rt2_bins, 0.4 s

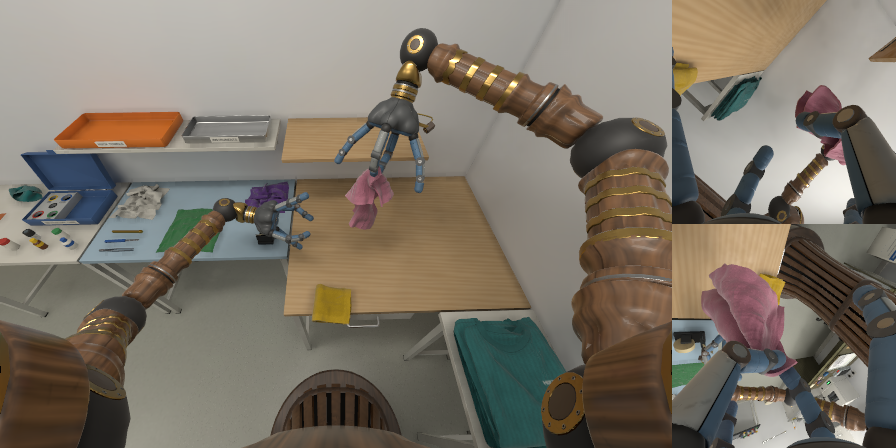R 627 -110 1288, -47 27 -84, -73 41 54, 0, tips 0 -10 174, 115 0 177, -5 10 173, -115 0 177. L 641 102 1034, -11 -98 -17, 99 -11 -2, 49, tips 0 34 179, 146 0 157, 0 -34 179, -146 0 157. Base. Head 0 52. Camera 113 0 1729, 61 0 -79, 0 -100 0

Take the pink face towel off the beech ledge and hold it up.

0 119 127 128 128 126 146 255 128 128 128 128 128 128 128 128 128 128 128 128 129 112 130 116 129 111 193 128 128 128 128 128 128 128 128 128 128 128 128 128 128 128 128 128
